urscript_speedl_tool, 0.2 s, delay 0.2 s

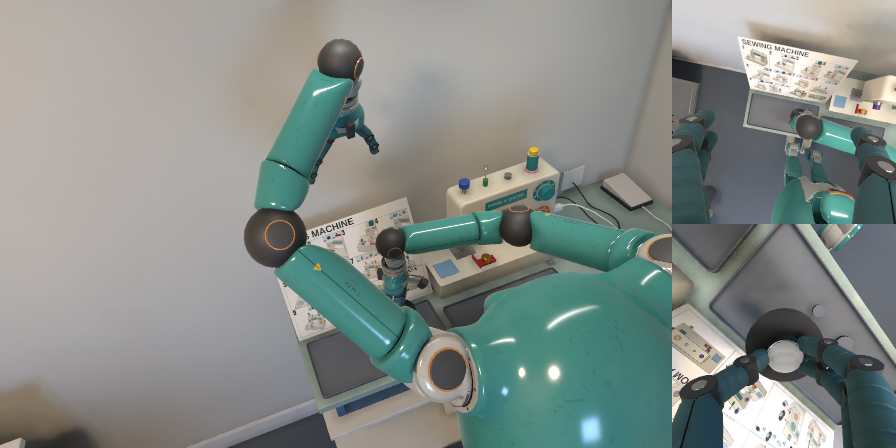R -2 1016 802, 0 100 0, -38 0 -93, 25, tips 0 -22 145, 12 20 146, -12 20 146. L -80 537 802, -14 96 24, 90 3 44, 126, tips 0 75 145, 12 -74 147, -12 -74 147. Base. Camera 1136, -11 65 75, 99 17 0

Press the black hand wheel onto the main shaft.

speedl(in_tool([0.000, 0.000, 0.000, 0.00, 0.00, 0.00]), a=5) # right
rq_move(235) # right
set_thumb([0.000, 0.000, 0.000]) # right
set_index([0.000, 0.000, 0.000]) # right
set_middle([0.000, 0.000, 0.000]) # right
speedl(in_tool([0.000, 0.000, 0.000, 0.00, 0.00, 0.00]), a=5) # left
rq_move(0) # left
set_thumb([0.000, 0.000, 0.000]) # left
set_index([0.000, 0.000, 0.000]) # left
set_middle([0.000, 0.000, 0.000]) # left
set_base([0.002, -0.015, 0.00])
